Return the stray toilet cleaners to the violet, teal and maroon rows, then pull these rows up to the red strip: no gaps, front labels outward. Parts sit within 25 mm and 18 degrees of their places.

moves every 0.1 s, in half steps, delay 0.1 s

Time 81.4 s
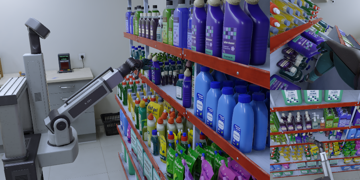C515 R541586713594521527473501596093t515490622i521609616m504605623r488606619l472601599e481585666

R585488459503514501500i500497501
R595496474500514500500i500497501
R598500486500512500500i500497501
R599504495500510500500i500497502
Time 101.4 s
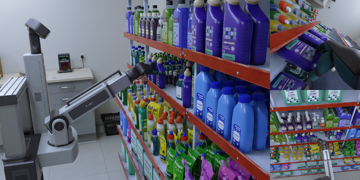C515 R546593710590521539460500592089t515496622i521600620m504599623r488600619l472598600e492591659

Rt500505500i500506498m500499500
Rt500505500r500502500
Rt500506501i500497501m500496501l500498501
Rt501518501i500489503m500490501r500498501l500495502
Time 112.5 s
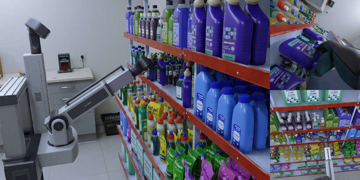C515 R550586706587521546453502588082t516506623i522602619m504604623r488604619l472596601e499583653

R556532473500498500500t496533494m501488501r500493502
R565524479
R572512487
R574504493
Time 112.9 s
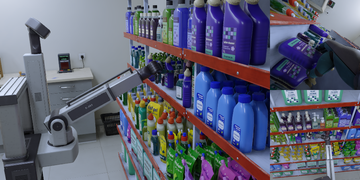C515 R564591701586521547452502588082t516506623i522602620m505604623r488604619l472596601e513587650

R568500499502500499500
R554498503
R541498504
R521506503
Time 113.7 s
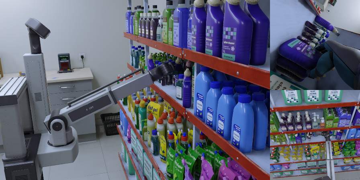C515 R577593702586520547452502588083t513506622i521602619m504605623r488605619l472596601e526589651

Rt502500500i501500500m501500500r501500500
Rt502499500i500501500m501500500l500501500
Rt502499500i500501499m501501500r500501500
Ri500502499l500502499
Rt501499500i500504497m500504498r500504499l500503499
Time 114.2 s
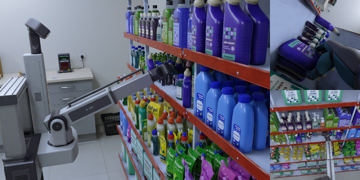C515 R577594702586520547452502588087t514502622i522604619m505605623r488605619l472597601e526589651

Rt501494500i500507496m499507496r500506497l500505497
Rt501489500i500507496r499504498
Rt501488499i500504497m499503498l500502499
Rt500493499i500501499m500499500r499499501
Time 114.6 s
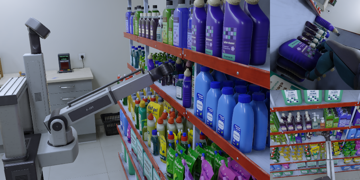C515 R577594702586520547452502588093t515493622i522611615m504612619r488611617l472601598e526589651

Ri500499501m500498502r500498501
Ri500498502m500497502r500497502
Ri500497502m500497502r500497502
Rm500497501r500497502
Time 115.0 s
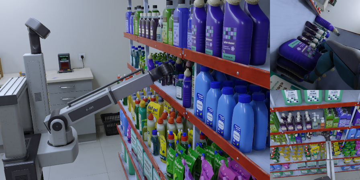C515 R577594702586520547452502588093t515490621i522610616m504609621r487609618l472601599e526589651

Ri500497501m500497501r500497501
Ri500497502r500499500
Ri500497502m500497502
Ri500497502m500498501r500499500
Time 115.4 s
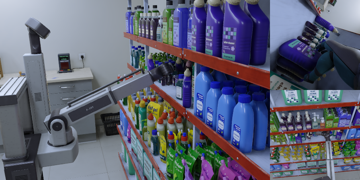C515 R577594702586520547452502588093t515490621i522606618m504606622r487606619l472601599e526589651

R501500497t500499500i500499500m500501500r500501500l499502499
R497500495501502502500m500501499l499501499
R495500492501504502500t500498499i500502499m500502499r500502499l500502498
R493498490500506500500i500501499r500503498
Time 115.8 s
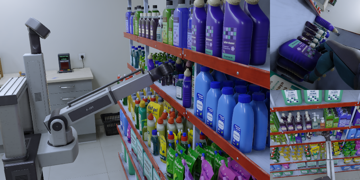C515 R577594702586521546453501588093t515489621i522605619m504606622r487607619l472602598e524589650

R491498487500508500500t500498499i500501499m500502499r500502499l500502499
R486498478500512500500r500501499
R480498470501516502500t500497499i500503499m500503499r500502499l500502499
R477498465501522502500m500502499
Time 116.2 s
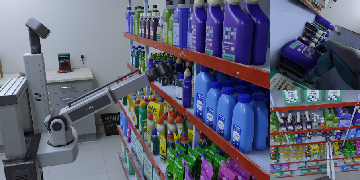C515 R574593698590521539460501592093t515488620i522606618m504608621r487609618l472605596e517589649

R477498460501526502500t500497499i500503499m500502499r500502499l500502498
R477498453500530500500t500498499i500501499m500502499r500502499
R479498445500534500500r500501499
R480498439500534500500
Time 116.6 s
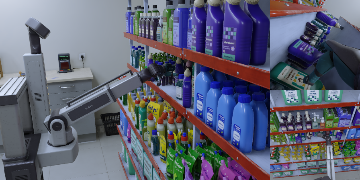C515 R568593686596521516483500599093t515484619i522609616m504611620r487611616l472607594e504590646

R477498431500530500500
R472498420500526500500
R470498410500520500500
R471500404500514500500
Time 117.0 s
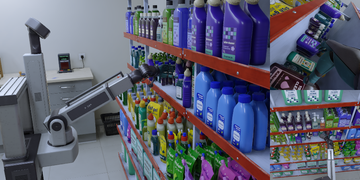C515 R563592670598521499501500600093t515484619i522609616m504611620r487611616l472607594e492591638

R476500401498510501500
R482500399498506501500
R489500398500504500500
R495500396500504500500
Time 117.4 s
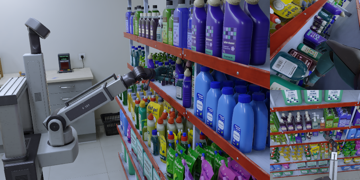C515 R557592645597521492508500600093t515484619i522609616m504611620r487611616l472607594e486591622

R504500400500506500500
R516500406500506500500
R522500417498506501500
R526500433498506501500
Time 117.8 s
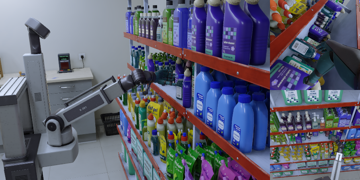C515 R560592624597521489512500599093t515484619i522609616m504611620r487611616l472607594e487590606

R525502450500506500500
R515502476
hold
R501500502
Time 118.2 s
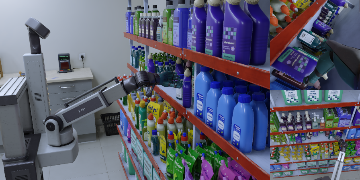C515 R563592617597521486514500599093t515484619i522609616m504611620r487611616l472607594e490590602

hold
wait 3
R501500502
hold
hold
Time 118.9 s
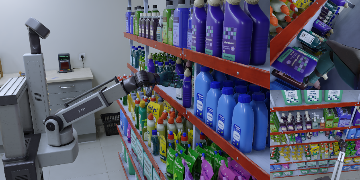C515 R562592618597521486514500599093t515484619i522609616m504611620r487611616l472607594e490590602

R513502487500504500500
R524504475500506500500
R530504473500506500500
R531504475500506500500
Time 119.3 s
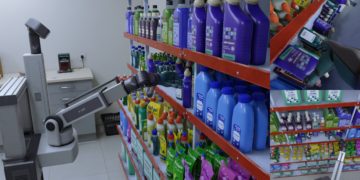C515 R567593613596521483517500598093t515484619i522609616m504611620r487611616l472607594e493590600

R530506480500506500500
R525506486
R515504493500502500500
hold
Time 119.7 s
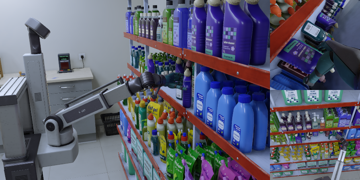C515 R572594610596521480520500598093t515484619i522609616m504611620r487611616l472607594e497591598

R501500502
Rt500502501i500498501m500497501r500499501l500499501
Rt500506503i499494503m500494503r500496503l500496504
Rr500495503
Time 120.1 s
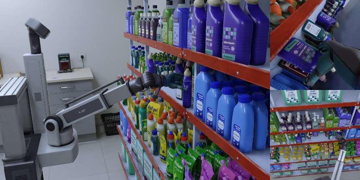C515 R571594610596521480521500598093t515485619i522608617m504610620r487611617l472606595e497591598

Ri500495502m500495502r500493502l500496503
Rt500503501i500496502m500495501r500492501l500496503
Rt500502500m500495500r500495500l500496502
Rt500502500m500495500r500495500l500497502
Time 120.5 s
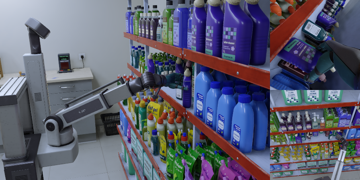C515 R571594610596521480521500598093t515491622i521602620m504603623r487602619l472601599e497591598

Rt500502500i500498501m500496500r500495500
Rt500502500i500496501m500495500r500495500l500501500
Rt500505500i500496501m500495500r500499500l500499500
Ri500499500m500495500r500501500l500497502
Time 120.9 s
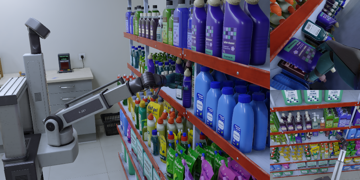C515 R571594610596521480520500598087t515495622i521598621m504597623r487598619l472598600e497591599

Rt500504500i500506498m499500500r500501500l500498501
Rt500506501i500503499m500498500r500498500
Rt500519501i500495501m500493500r500497501l500498501
Rt501531499i500486503m500488500r500494501
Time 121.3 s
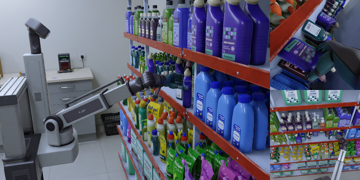C515 R572594610596521480520500598086t515498622i521600620m504598623r487599619l472597601e497591598

Rt501534498i500486503m500486500r500493501
R502500499i500487503m500485500
R502494499r501493501l500498501
R502490499
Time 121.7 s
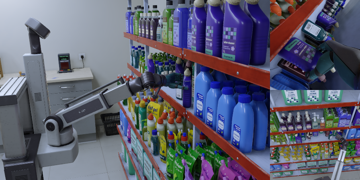C515 R571593610596521480520500598083t517499623i521598621m504596623r487597619l472595602e497590598

R502490499t499534497
hold
Rt495535497l500499501
hold
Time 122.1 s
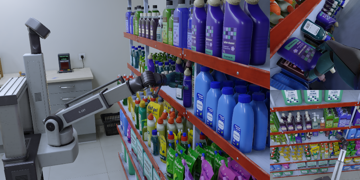C515 R572592610596521480520500598083t519499623i522597621m504596623r488596620l472594602e497589598

R500494500
R500478500
R499462503t494535497i499489502m501487500l501499500
R495462508500494500500
R490474514500488500500t493535497l501500500
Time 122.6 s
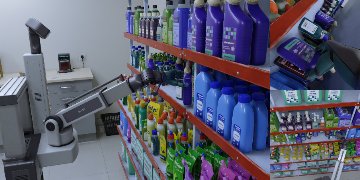C515 R571587611596521481520500598083t518499623i521597621m504596623r488596620l472594602e498584598

R484484520500480500500l500503499
R480490527500472500500l500507496
R477494534502468499500l500499500
R476496540500468500500t495534497l499499501
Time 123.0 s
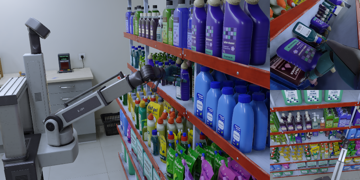C515 R567584616598521497503500600083t516499623i522597621m505596623r488597619l473599600e498582595

R471498550498472501500l499500500
R464500562499476503500l499505497
R461500575499480503500l500499500
R462500584498484501500l500499501
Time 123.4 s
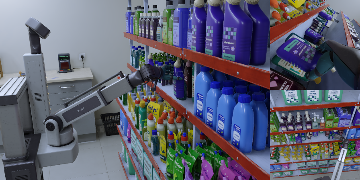C515 R559584631596522518481501598083t515499623i522597621m505596623r488597619l472600600e496582600

R469498592498488501500l500501499
R480498594499490503500
R496498593499492503500t496534497l500499500
R508498590500494500500l500499501
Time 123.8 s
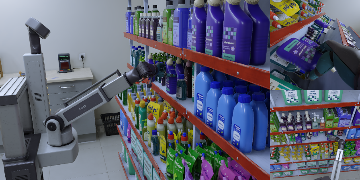C515 R554584650594524524475502597083t515499623i522597621m505596623r488597619l472600599e494581616

R516500580500494500500l500501499
R519504569500494500500
R521514565500494500500i499490502l500499500
R522524567500494500500
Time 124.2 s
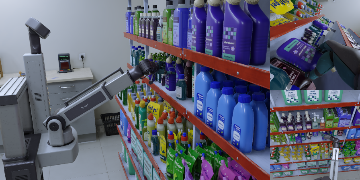C515 R557585668593524528471502596083t515499623i522597621m505596623r488597619l472600599e499582629

R519526566l500501500
R516524566502496499500l500504498
R513514568502496499500
R511504572500496500500l500501500
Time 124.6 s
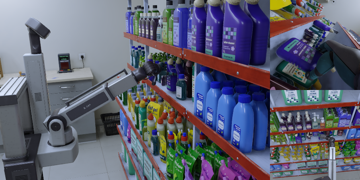C515 R561591685592524531467502594083t515499623i522597621m505596623r488597619l472602598e503587641

R510498570
R509498566500496500500
R507498555r500493501l500498501
R506498539
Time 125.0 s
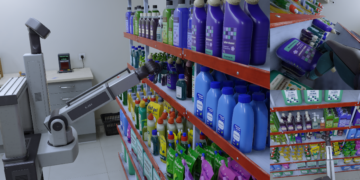C515 R563591700591524533465503594083t515499623i522597621m505596623r488597619l472601599e506586653

R501506521
R500512504l500502499
R501508497
R501504497t497526499i499493502m500489500r500495501l500501499
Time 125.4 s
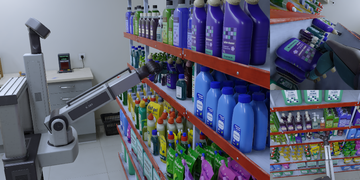C515 R563593703591524533465502594083t515499623i522597621m505596623r488597619l472601599e507588655

Rt499509500i500498500m500496500r500498500l500499501
Rt501500500i500501500m500501500r500501500
Rt500500501
Rt499500501i500501500m500501500r500502500l500501499
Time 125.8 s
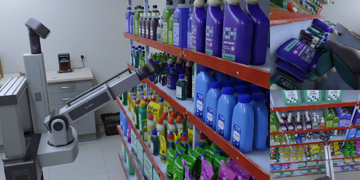C515 R563593703591524533465502594086t516496622i521598621m504597623r487598619l472601599e507588655

Ri500501500m500501500l500502498
Rt499499500i500503499m500503500r500503500l500504498
Rt499494498i500506497m500509499r500504501l500506496
Rt499491497i500506498r500505500l500507495
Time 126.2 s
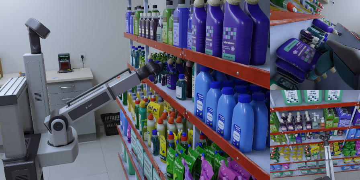C515 R563593703591524533465502594090t516495623i522600620m504599623r487600619l472604597e507588655

Rt500493498m500506499r500505499l500504497
Rt500497499r500505498
Rr500503499
Rl500499501
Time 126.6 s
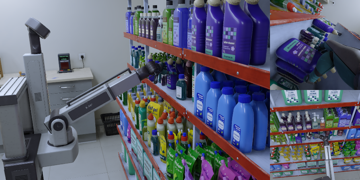C515 R563593703591524533465502594093t515487621i522605618m504607622r487607618l472609593e507588655

Rl500498501
Rl500497502
hold
Rl499498502
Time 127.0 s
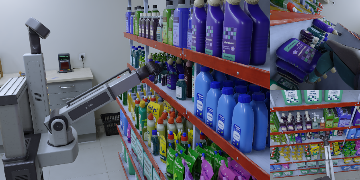C515 R563593703591524533465502594093t515488621i522605618m504607622r487607618l472606595e507588655

R502500496l499498502
hold
hold
hold
R479498483500494500500
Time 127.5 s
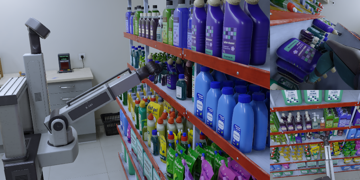C515 R563593703591524533465502594093t515488621i522605618m504607622r487607618l471604597e507588655

R462496463500490500500
R465496442500490500500
R478496426
R496492410500498500500
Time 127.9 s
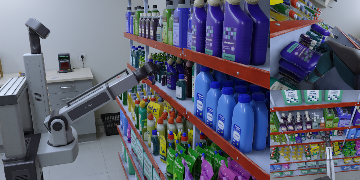C515 R556593691589524539459502591093t515488621i522605618m504607622r487607618l471604597e502588643

R508486402
R516476406
R521464415501504502500
R527452420500506500500
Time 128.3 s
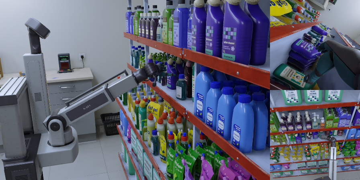C515 R558588674589524539459502591093t515488621i522605618m504607622r487607618l471604597e504583627

R529448419
R528458415500504500500
R531474408500506500500
R534486406500506500500
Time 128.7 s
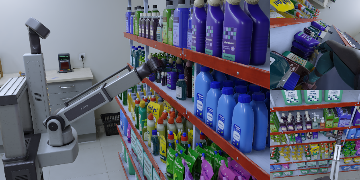C515 R565578652590524536463502593093t515488621i522605618m504607622r487607618l471604597e510575611

R533492407500506500500
R531498416500506500500
R529500427500508500500t500501501l500499500
R525502443502510499500
